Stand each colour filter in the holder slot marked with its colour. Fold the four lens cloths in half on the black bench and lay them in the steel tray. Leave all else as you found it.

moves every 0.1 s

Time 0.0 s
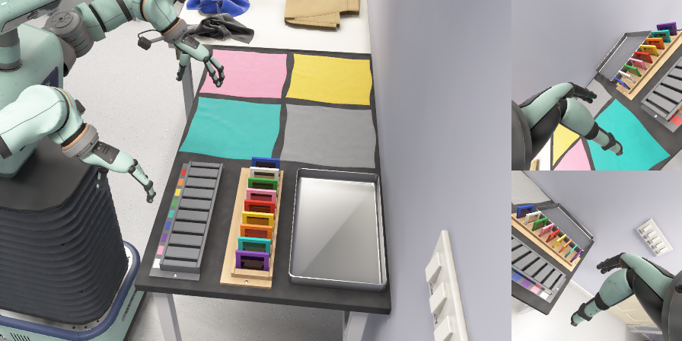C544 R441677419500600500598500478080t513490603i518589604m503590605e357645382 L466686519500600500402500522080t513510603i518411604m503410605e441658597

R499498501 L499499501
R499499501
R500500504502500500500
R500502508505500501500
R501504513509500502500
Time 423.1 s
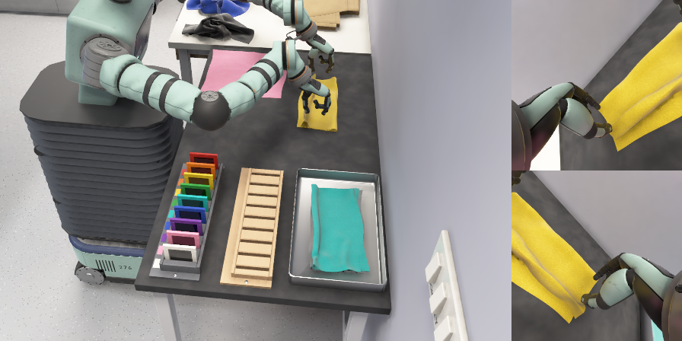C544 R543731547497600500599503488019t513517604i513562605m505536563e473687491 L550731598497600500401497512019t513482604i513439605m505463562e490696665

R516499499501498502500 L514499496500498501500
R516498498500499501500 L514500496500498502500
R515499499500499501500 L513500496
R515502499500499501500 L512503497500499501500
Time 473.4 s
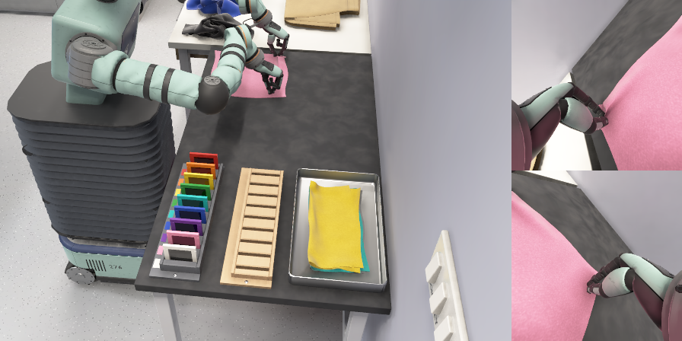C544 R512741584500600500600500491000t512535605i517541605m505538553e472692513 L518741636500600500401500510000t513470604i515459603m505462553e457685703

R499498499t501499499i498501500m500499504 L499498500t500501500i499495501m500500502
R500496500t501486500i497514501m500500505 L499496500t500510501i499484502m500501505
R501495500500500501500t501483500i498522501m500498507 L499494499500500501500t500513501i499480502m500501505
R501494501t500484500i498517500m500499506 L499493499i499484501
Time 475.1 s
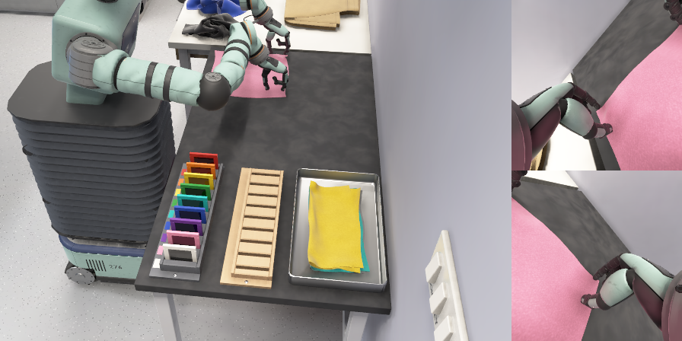C544 R514739586498600500600502493020t513516605i513562606m505537562e472691515 L518738635498600500400498509020t513483604i513437606m505463563e458684702

R499503499 L498503495500499499500
R498503499 L498504496
L498503497500499500500
R499500500 L499501499
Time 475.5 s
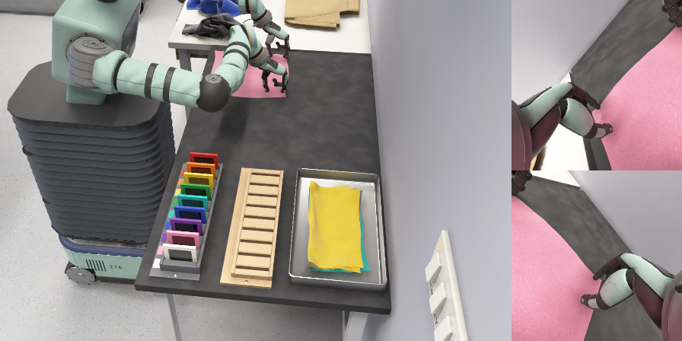C544 R514740586498600500600502493020t513516605i513562606m505537562e472692514 L517740634498600500400498507020t513483604i513437606m505463563e459685701

L499500499
R499499499
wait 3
R499500499 L499499500
L499501500
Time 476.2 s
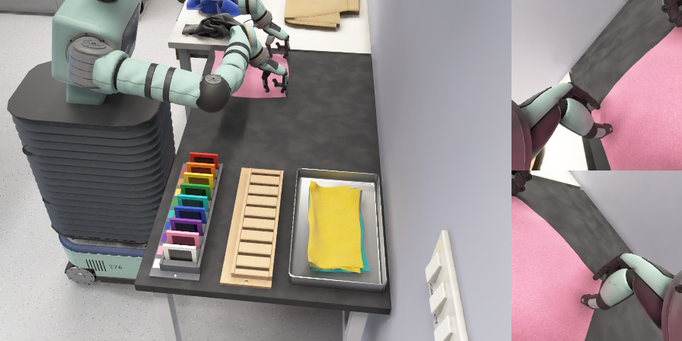C544 R515740586498600500600502493020t513516605i513562606m505537562e472693514 L517741634498600500400498507020t513483604i513437606m505463563e459685701

R498501499 L499501499
L499502499
hold
hold
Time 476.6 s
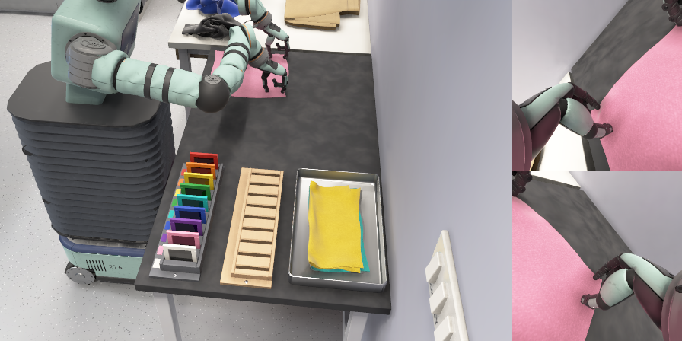C544 R514741586498600500600502494021t513516605i513562606m505537562e472693514 L518741634499600500400499507020t513483604i513438605m505463563e459686701

hold
Ri499500499
hold
R499501499
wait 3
Rt500505500i500497501 Lt500494500i500505500
hold
R499501499t500505500i500496501
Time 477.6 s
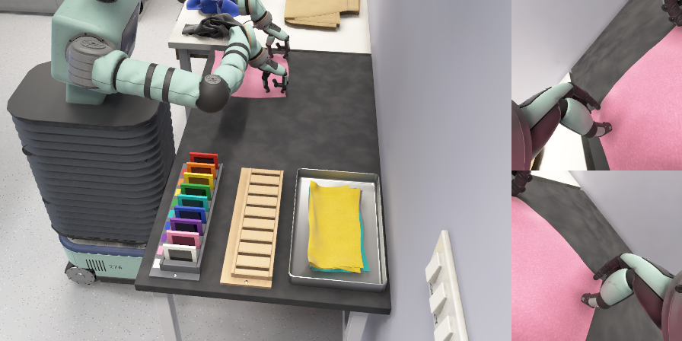C544 R514741586498600500600502494017t513519605i513562605m505537562e472693514 L518741634499600500400499507016t513480605i513438605m505463563e459686701

Rt500504500i500495500 L498501499t500495500i500506500
Rt500504500i500494500 Li500501500
R498501499t500504500i500493500 Lt499496500
Rt500504500i500498500 Lt500496500
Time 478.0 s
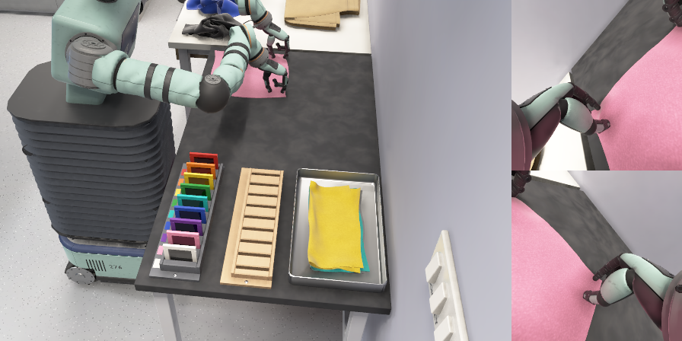C544 R515740586499600500600501494012t513524605i513561606m505537562e472693514 L518741634499600500400499507011t513475605i512438606m505463563e460686701

Rt500504500i500498499 Lt500496500
Rt500504500 Lt500496500
Rt500504500 Lt500496500
Rt500504500i500498500 Lt500496500
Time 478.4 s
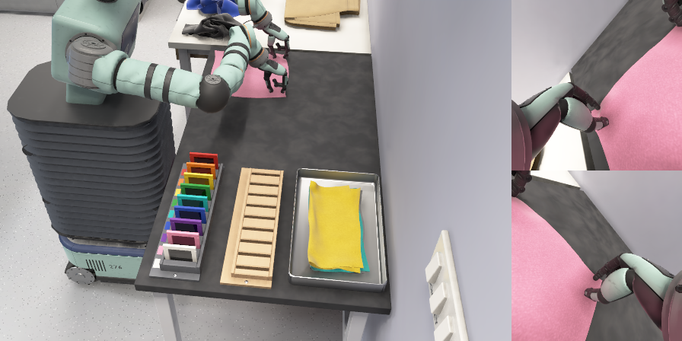C544 R514741586499600500600501494008t513529605i513562606m505537562e472693514 L518741634499600500400499507007t513471605i512438606m505463563e460686701

Rt500504500i500499500 Lt500496500
Rt500504500 Lt500495500
Rt500504500 L499502500t500495500
Rt500504500 Lt500495500
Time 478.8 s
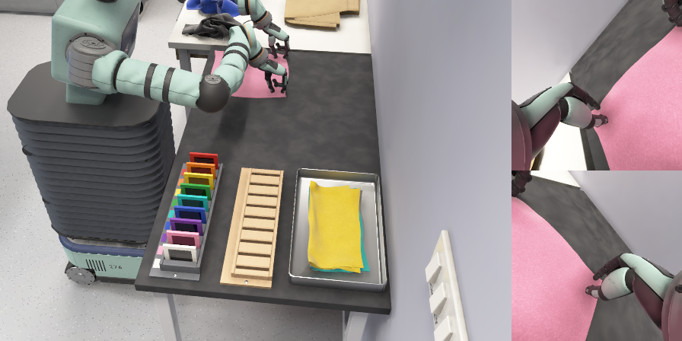C544 R514741586499600500600501494004t513533605i513562606m505537562e472693514 L518741634499600500400499507004t513467605i512438606m505463563e459686701

Rt500504500 Lt500493499
Rt500505500 L499502499i501503500
Rt500505500 Lt500492497i501508499m500500499
Rt500503499i500495499 Lt501488495i502512497m500500497
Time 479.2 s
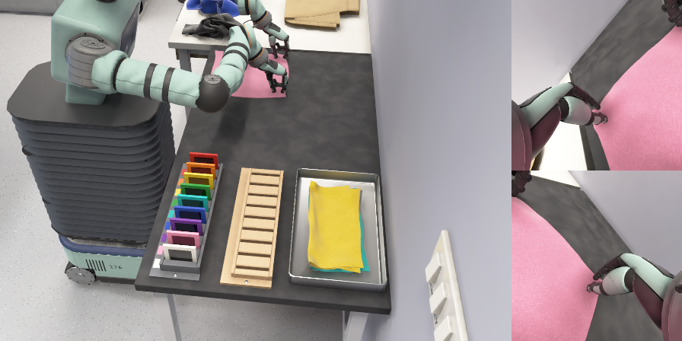C544 R514741586499600500600501494000t513538605i513562606m505537562e472693514 L517741634499600500400499507001t513464605i513438606m505463562e460686701

Rt500507497i501490498m500500499 Lt501489495i502513497
Rt501510496i502486497m500500497 Lm500500497
Ri501487498 Lt500497499m500500497
Rm500500497
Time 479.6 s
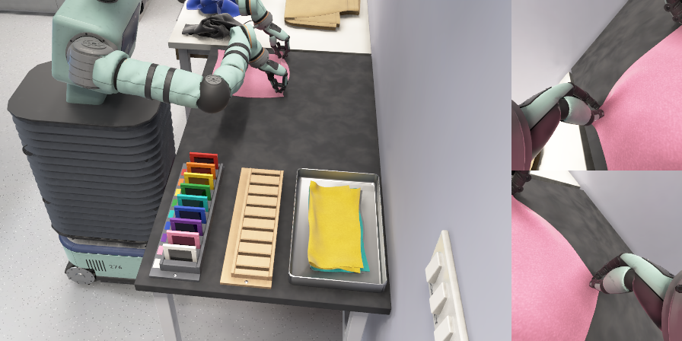C544 R515741586498600500600502493000t514545602i514555604m505537560e472693514 L518741634499600500400499507000t514456602i513443604m506463559e460686701

R499498499500500500500t499496502i499504501m500500503 L499498499500500500500m500500497
Rt499497501i500499500m500500503
Rt500502499i501495499m500500501 Lm500500498
Rt501508497i501491498m500500497 Lm500500498
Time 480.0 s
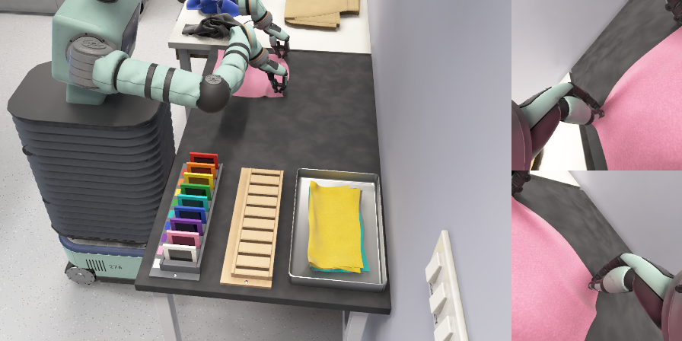C544 R515741585498600500600502493000t513543603i513554605m505537561e472693514 L518741634499600500400499507000t514456602i514444605m506463556e460686701

Rm500500497 Lm500500498
Ri501493498m500500497 Lm500500498
Lm500499498
R498498500t500497500i500498499m500499500
R498497500t499482502i499506500m500500502
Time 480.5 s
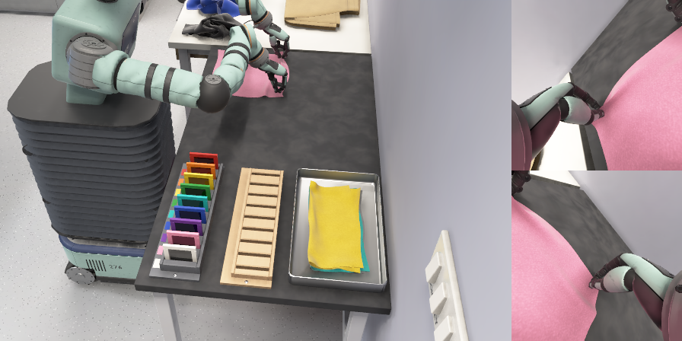C544 R515741586498600500600502493000t513543603i514552604m505537558e472693514 L518741634499600500400499507000t514456602i514444605m506462553e460686701

R498496499t499475501i499511501
R497495499500500499500t500480500m500500502
R495494499t500485500m500500502
R494494499t500492500
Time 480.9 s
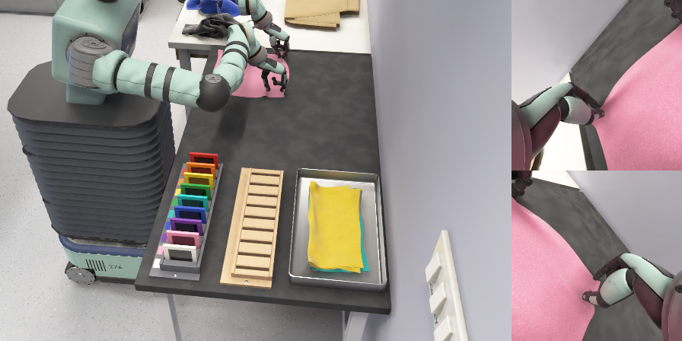C544 R514739586499600500600501493017t513520604i513562605m505537561e472692514 L518741634499600500400499507000t514456602i514444605m506462553e460686701

R494495499m500499502
R495496498
hold
R498498499
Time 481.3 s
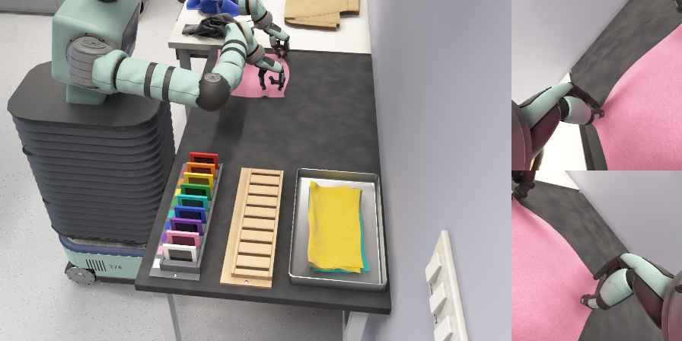C544 R512738585499600500600501493021t513516605i513563605m505536563e472691513 L518741634499600500400499507000t514456602i514444605m506462553e460686701

hold
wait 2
R499501499
R498503500501499500500
R498504500
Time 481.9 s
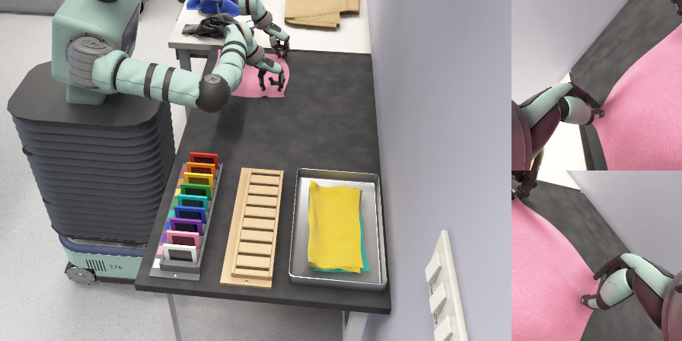C544 R512739586499600500600501494021t513516605i513563605m505536563e472692513 L518741634499600500400499507000t514456602i514444605m506462553e460686701

R498504499
hold
R499500499
R499499499
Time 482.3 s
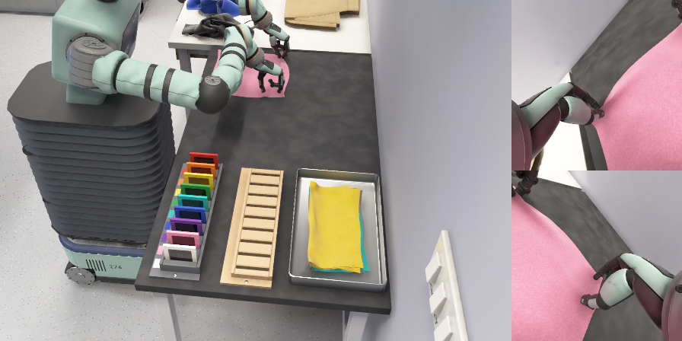C544 R512740585499600500600501494021t513516605i513563605m505536563e472693513 L518741634499600500400499507000t514456602i514444605m506462553e460686701

hold
hold
R499499499
hold
R499500499
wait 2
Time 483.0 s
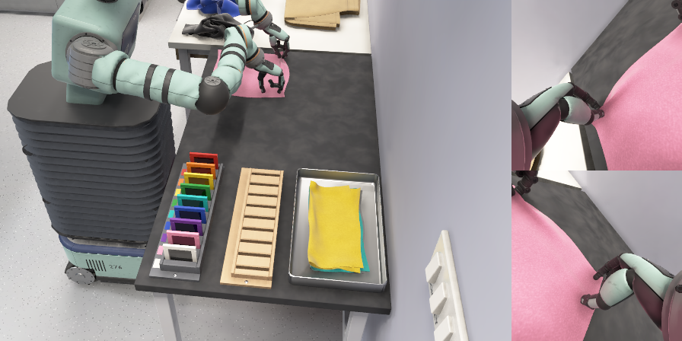C544 R512741585499600500600501494021t513516605i513563605m505536563e472693513 L518741634499600500400499507000t514456602i514444605m506462553e460686701

R499500500
hold
R498500499i500501500
hold
R499500499500500500500
hold
R499501499
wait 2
Rt500506500i500496500
hold
Ri500496500
R499500499t500507499i500495500
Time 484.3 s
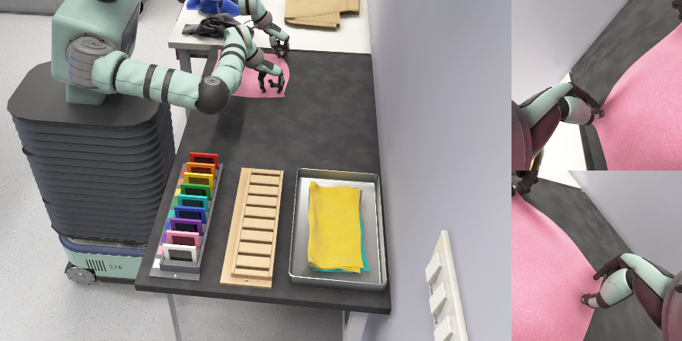C544 R512741585499600500600501494019t513517605i512563605m505536563e472693513 L518741634499600500400499507000t514456602i514444605m506462553e460686701

Rt500507499
Rt500506500i500494500
R498501499t500504500i500494500
Rt500503500i500495500
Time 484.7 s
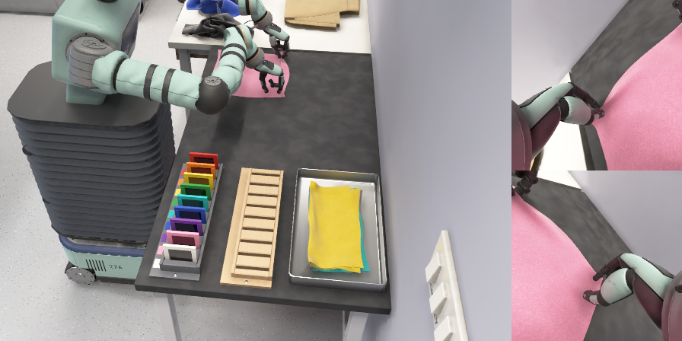C544 R512741585500600500600500494011t513524605i512561606m505536563e472693513 L518741634499600500400499507000t514456602i514444605m506462553e460686701

Rt500504500i500498499
R498501499t500504500
Rt500504500
Rt500505500i501498500
Rt500505500i501499500
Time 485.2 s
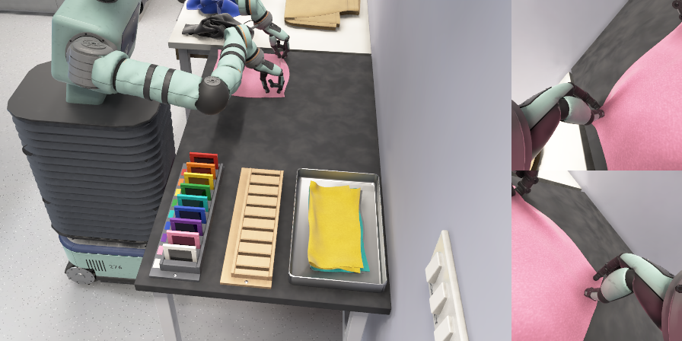C544 R511741585499600500600501494007t513529605i513562606m505536563e472693513 L518741634499600500400499507000t514456602i514444605m506462553e460686701

Rt500506500
Rt500507499i500499500
Rt500506498i500496499
Rt501513495i501488498m500500498
Rt502519492i502483495m500500497
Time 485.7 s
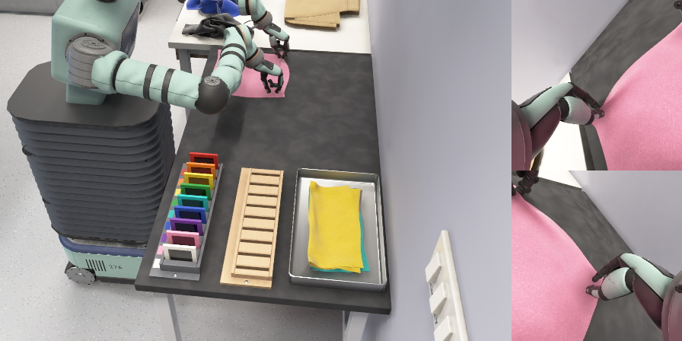C544 R512741585499600500600501494000t513537603i513554604m505536562e472693513 L518741634499600500400499507000t514456602i514444605m506462553e460686701

Rt502518493i502485496
R498500500t501511495m500500497
Rm500500497
R499501499i501488496
Rt501510495m500500497
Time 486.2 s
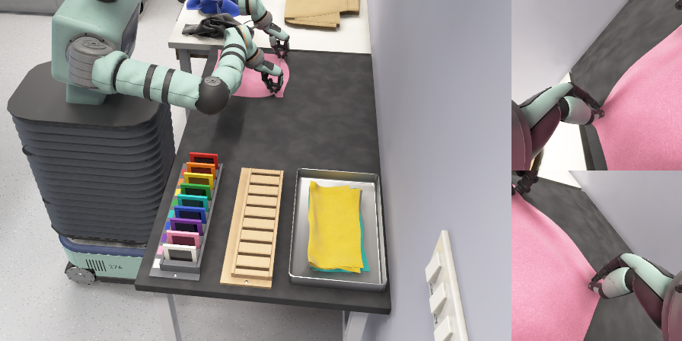C544 R512741585499600500600501494000t513541602i513552604m506536557e472693513 L518741634499600500400499507000t514456602i514444605m506462553e460686701

Ri502488496
R498501499m500500497
hold
Rm500501498
hold
Rm500501499
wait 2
R498499499 L499497500
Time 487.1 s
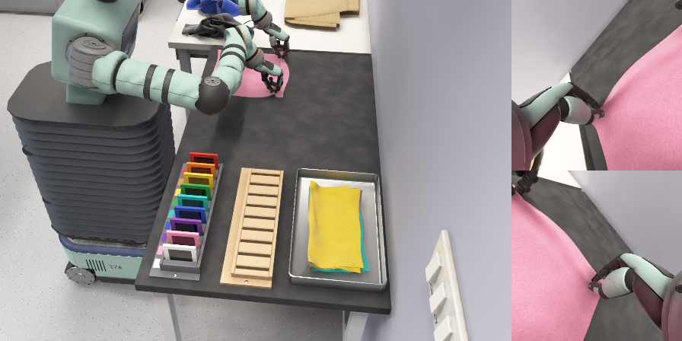C544 R512741585500600500600500494000t513541602i514553604m506537553e472693513 L518741634499600500400499507000t514456602i514444605m506462553e460686701

R498497499 L499495500
R498494500 L498492499
R498491500 L497490499
R498488499 L498488500
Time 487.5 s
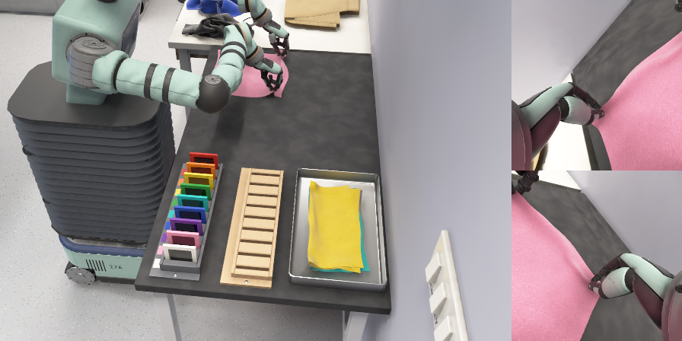C544 R511739585499600500600501494000t514541602i514552604m506537553e472692513 L517738634499600500400499507000t514456602i514444605m506462553e459685702

R497487499 L498487500
R497486499 L498485499
R498485499 L497485499
R498490500 L498490499
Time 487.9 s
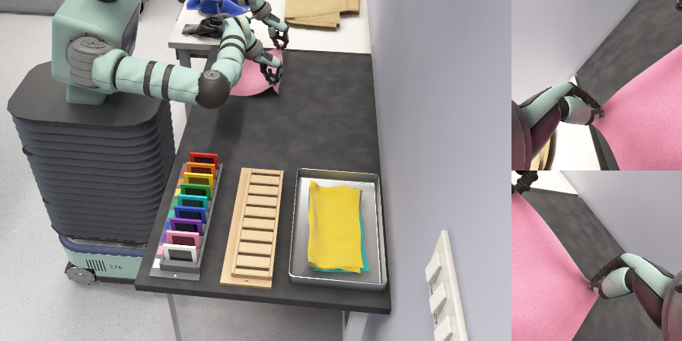C544 R511733585499600500600501494000t514541602i514552604m506537553e472688513 L517732634499600500400499507000t514456602i514444605m506462553e459682702

R498496500
L499498499
hold
hold
R498496499 L498496500
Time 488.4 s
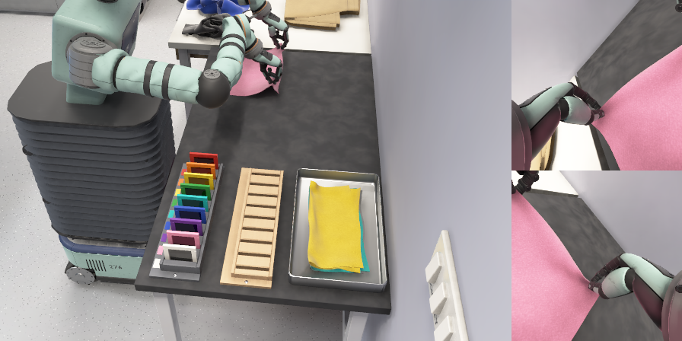C544 R510733585499600500600501494000t514541602i514552604m506537553e472688513 L517732634499600500400499507000t514456602i514444605m506462553e459681702

R498493499 L498494500
R497489499500501500500 L496490499
R495485499 L495485499500501500500
R494480500500502499500 L493479499
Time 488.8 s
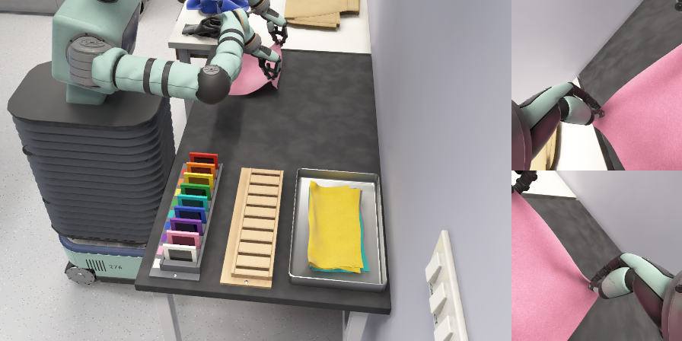C544 R509728585499600500600501493000t514541602i514552604m506537553e472685513 L515727634499600500400499508000t514456602i514444605m506462553e458679703

R493475500500502499500 L492476499500502499500
R492474500500502500500 L492474500
R493474500500502500500 L492474500500501500500
R494473499499502500500 L493474499500501500500
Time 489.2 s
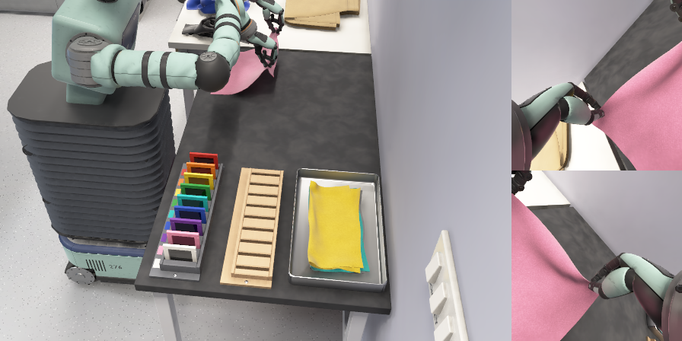C544 R507717586500600500599500490000t514541602i514552604m506537553e472676513 L512717634500600500401500510000t514456602i514444605m506462553e456673704

R495473499499502500500 L494474499500501500500
R497473499 L495473499
R498473498 L497473498
R498473498 L498473498
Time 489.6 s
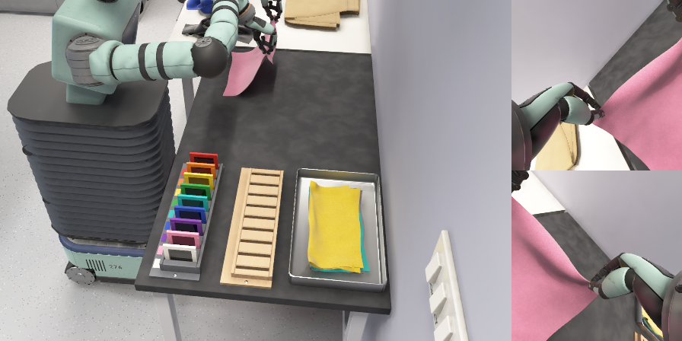C544 R506705585500600500599500489000t514541602i514552604m506537553e472667514 L511705634500600500401500511000t514456602i514444605m506462553e455668704

R500473498500499500500 L499473498
R501473497e498491499 L500473497
R501473497e498492500 L501474497
R504474496 L503474496500499500500
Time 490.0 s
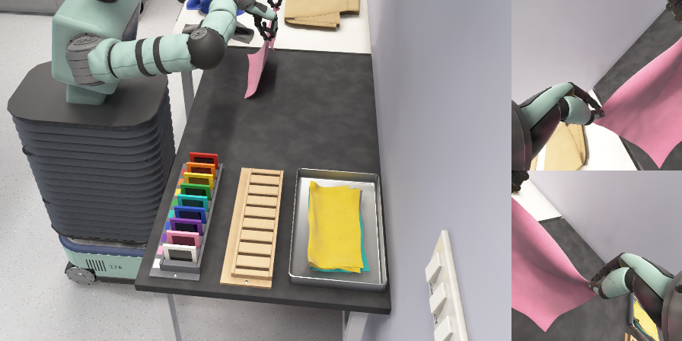C544 R507694585500600500599500489000t514541602i514552604m506537553e470661514 L512694633500600500401500511000t514456602i514444605m506462553e455664702

R506475495 L505474494
R509478492500499500500 L508477492
R513480490500499499500 L512480490501499499500
R517484488 L516484489
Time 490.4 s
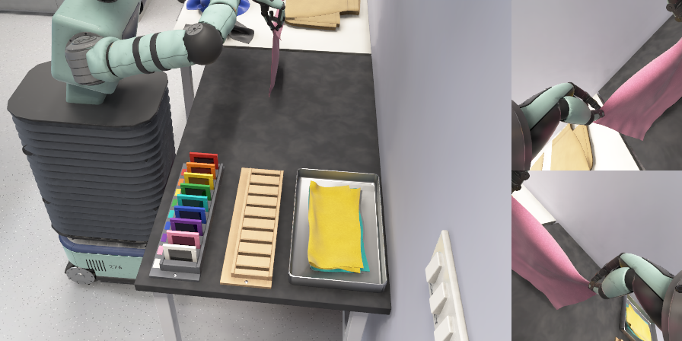C544 R512685581500600500600500491000t514541602i514552604m506537553e469658513 L517685630500600501400500509000t514456602i514444605m506462553e460660697

R518488487500500498500 L518488488500500498500
R519491487500499498500 L518490487
R519491488 L518491487500499498500
R520492487500500498500 L519492487
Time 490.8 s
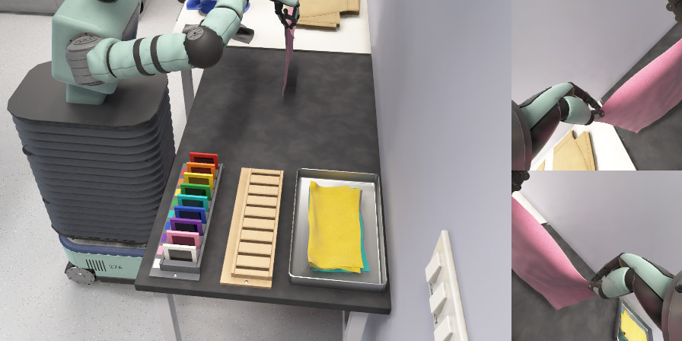C544 R521681576502600500600498491000t514541602i514552604m506537553e469659512 L526681625502600500400502508000t514456602i514444605m506462553e466660690

R520493487500500498500 L520493487500500498500
R520494487 L520494486500500498500
R520496487500499498500 L519496486
R520497486 L520497487500500498500
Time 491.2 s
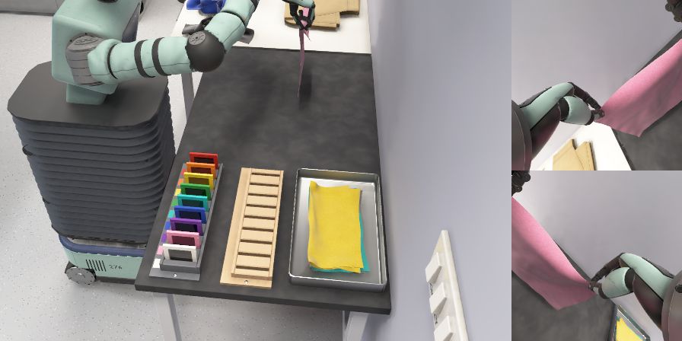C544 R531680570503600500600496492000t514541602i514552604m506537553e470661512 L535680619503600500400503508000t514456602i514444605m506462553e472660682

R520498486 L520498487
R520499487 L520499487
R520500487 L520500487
R520501487500500498500 L520501487499500498500
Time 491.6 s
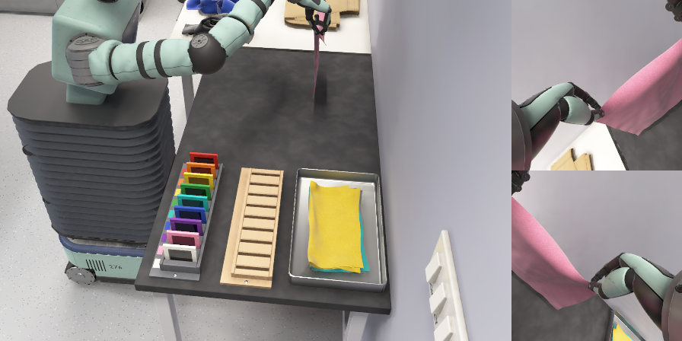C544 R541680565504600500600496492000t514541602i514552604m506537553e471664513 L545680613503600500400503508000t514456602i514444605m506462553e477661672

R519501487 L520501487
R516500489 L516500489
R512499492 L512500492
R508499495 L508499495500500498500
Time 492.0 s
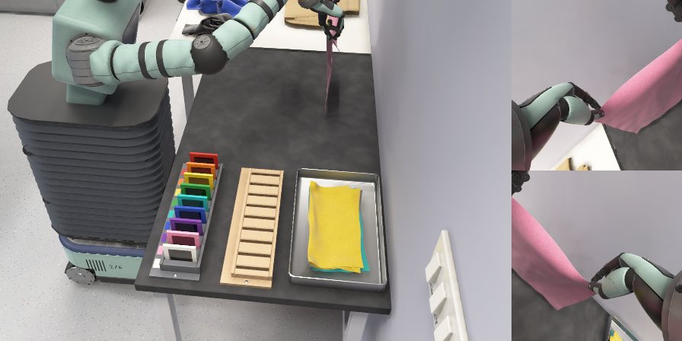C544 R549681560505600500600495492000t514541602i514552604m506537553e471665515 L553681609504600500400504508000t514456602i514444605m506462553e480663664

R504499497 L504499497
hold
hold
R498498499
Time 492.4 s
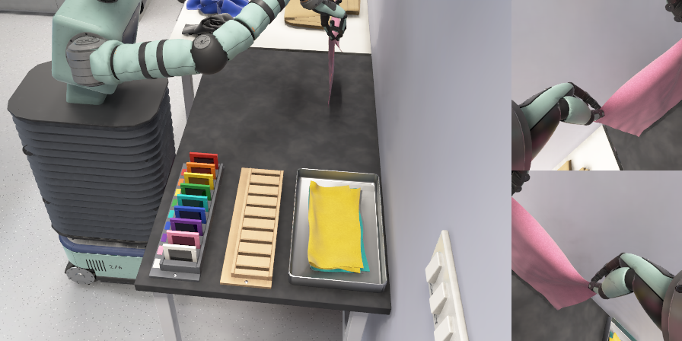C544 R550681560505600500600495492000t514541602i514552604m506537553e471665515 L553681608505600500400505508000t514456602i514444605m506462553e480663663

hold
hold
hold
hold
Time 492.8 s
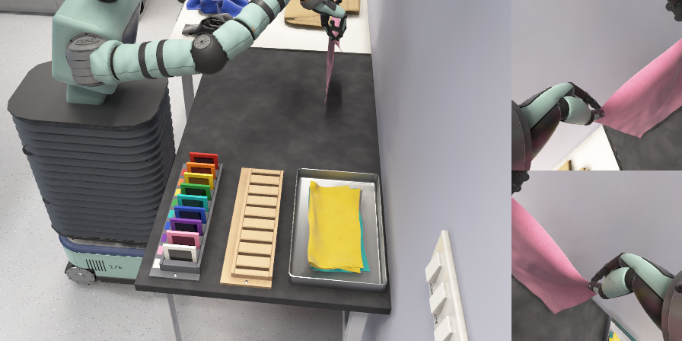C544 R550681560505600500600495492000t514541602i514552604m506537553e471665515 L553681608506600500400506508000t514456602i514444605m506462553e480663663

hold
hold
hold
hold
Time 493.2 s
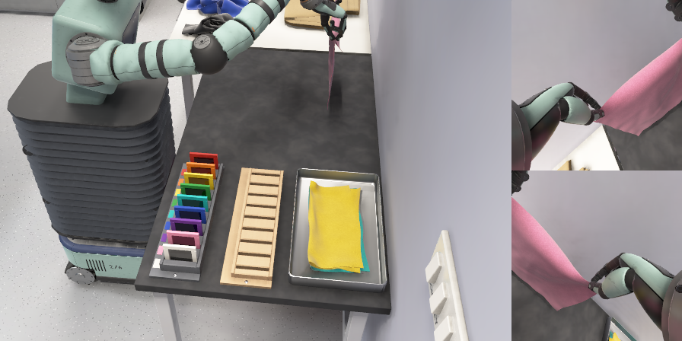C544 R550681560505600500600495492000t514541602i514552604m506537553e471665515 L553681608506600500400506508000t514456602i514444605m506462553e480663663

hold
hold
hold
hold
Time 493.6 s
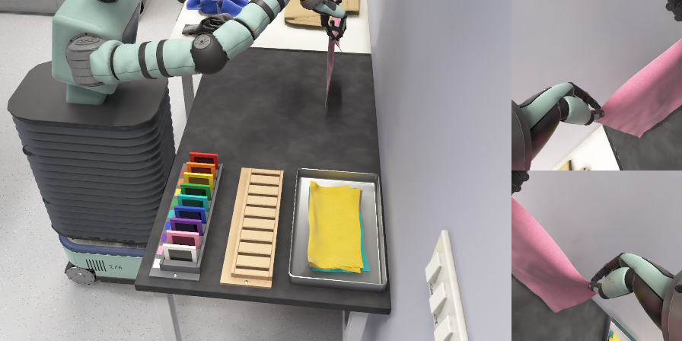C544 R550681560505600500600495492000t514541602i514552604m506537553e471665515 L553681608506600500400506508000t514456602i514444605m506462553e480663663

hold
hold
hold
hold
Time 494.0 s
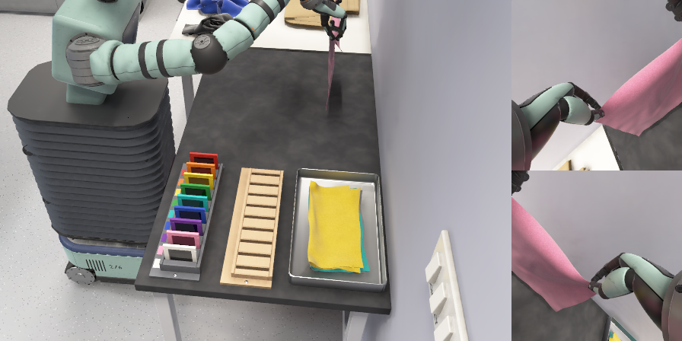C544 R550681560505600500600495492000t514541602i514552604m506537553e471665515 L553681608506600500400506508000t514456602i514444605m506462553e480663663

hold
hold
hold
hold
hold
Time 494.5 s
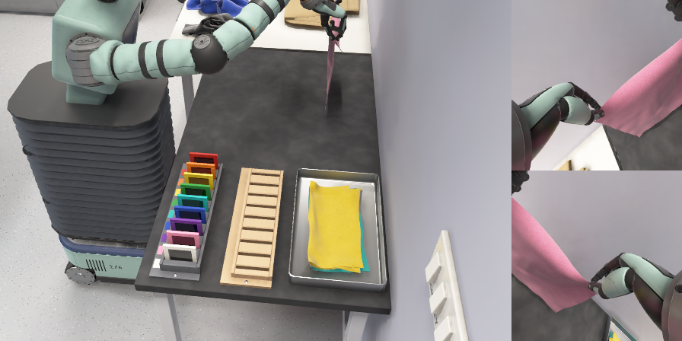C544 R550681560505600500600495492000t514541602i514552604m506537553e471665515 L553681608506600500400506508000t514456602i514444605m506462553e480663663

hold
hold
hold
R498500500 L498499500
R498502500 L498501500
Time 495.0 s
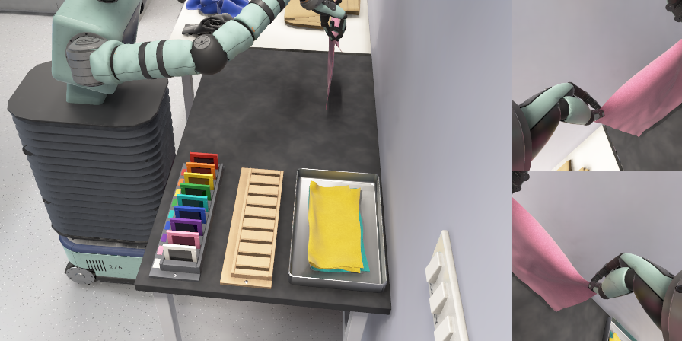C544 R550681560505600500600495492000t514541602i514552604m506537553e471665515 L553681608506600500400506508000t514456602i514444605m506462553e480663663

R497505500 L497505500
R496508500 L496508500
R496512500 L495511501500499500500
R495515501 L492513501500499501500
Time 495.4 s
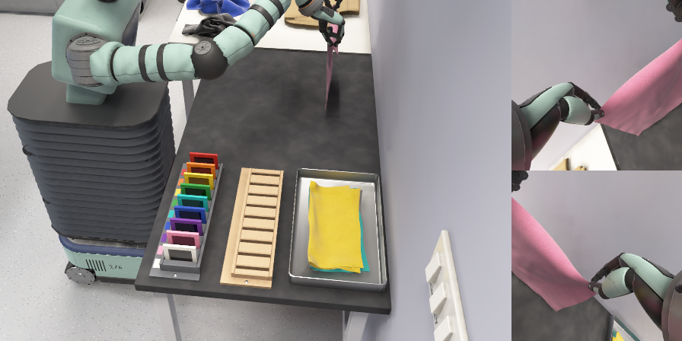C544 R549686560505600500600495492000t514541602i514552604m506537553e471668513 L552686609505600500400505507000t514456602i514444605m506462553e480665665

R492515501 L490512501
R489513501 L488511501500500501500
R487511501500500501500 L486510501
R486511501 L486509501500500501500
